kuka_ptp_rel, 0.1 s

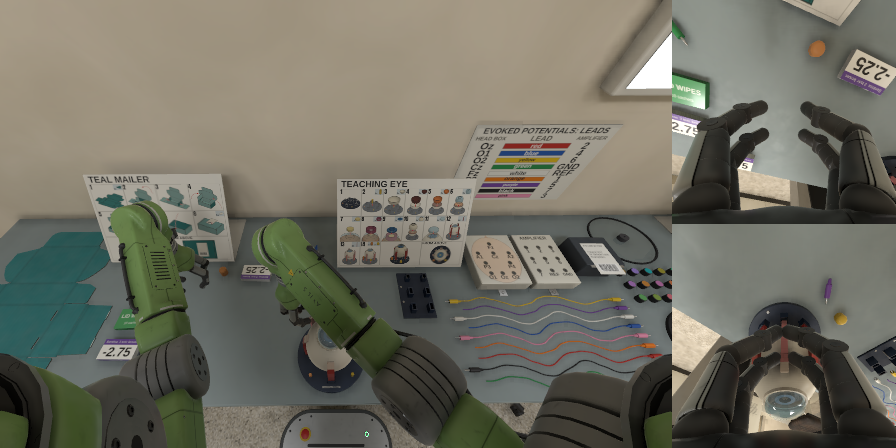R joints -44 -16 95 22 123 143 -148, 362 75 148, -11 -12 -99, 71 -70 0, 0, tips 19 -8 146, 18 5 146, -18 11 148, -18 -11 148. L joints 28 -16 82 40 131 133 -149, 455 399 125, 0 0 -100, 31 -95 0, 36, tips 18 26 147, 18 -26 147, -18 -26 147, -18 26 146. Torso joints 804. Base. Head 0 50. Camera 110 2 787, 64 0 -77, 0 -100 0

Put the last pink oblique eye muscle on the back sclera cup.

L: GRIP(35.5)
